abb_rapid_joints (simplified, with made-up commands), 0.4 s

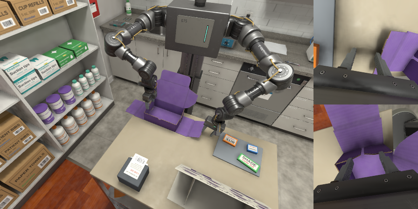R joints 84 23 -112 108 -68 -12 90, 437 -164 84, -2 0 -100, -99 11 2, 68. L joints 80 35 -118 92 -46 -2 -41, 490 240 25, -2 -22 -98, -11 -97 22, 49. Torso joints 904. Base. Camera 1163 140 895, -65 -23 -72, -34 94 1
T_ROB_R: MoveAbsJ [83.7,22.8,-112.1,107.8,-68.3,-11.6,90.1], v10, fine, tool0;
T_ROB_R: g_MoveTo 67.5;
T_ROB_L: MoveAbsJ [79.6,35.3,-118.4,92.5,-46.4,-1.7,-41.0], v10, fine, tool0;
T_ROB_L: g_MoveTo 48.8;
Set_torso [903.9];
Set_base [0.0,0.0,0.0];

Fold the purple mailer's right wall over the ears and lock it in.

T_ROB_R: MoveAbsJ [82.5,22.9,-112.7,106.9,-67.2,-12.7,88.7], v20, fine, tool0;
T_ROB_R: g_MoveTo 70.1;
T_ROB_L: MoveAbsJ [77.3,38.4,-114.2,93.1,-39.5,6.6,-43.7], v150, fine, tool0;
T_ROB_L: g_MoveTo 49.8;
Set_torso [903.0];
